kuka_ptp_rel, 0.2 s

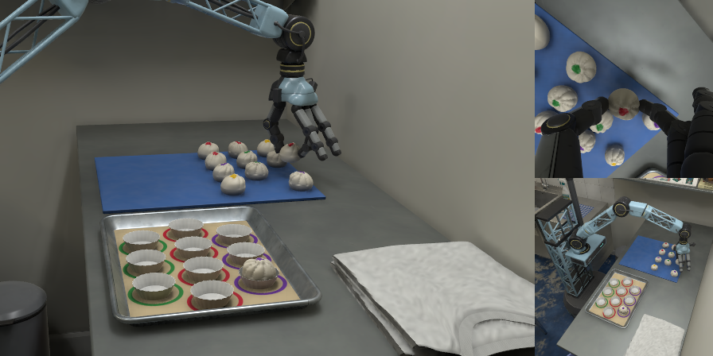R joints -19 47 -12 65 8 68 63, 881 179 85, 2 -2 -100, 57 -82 3, 45, tips 0 -36 176, 30 112 167, 0 33 178, -30 114 166. Torso joints 383. Base. Camera 367 -1397 523, 26 92 -30, 96 -27 3

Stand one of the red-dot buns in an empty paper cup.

PTP_REL {A1 0.00, A2 -0.39, A3 -0.04, A4 -0.50, A5 -0.07, A6 0.87, A7 0.06}
GRIP(30.2)
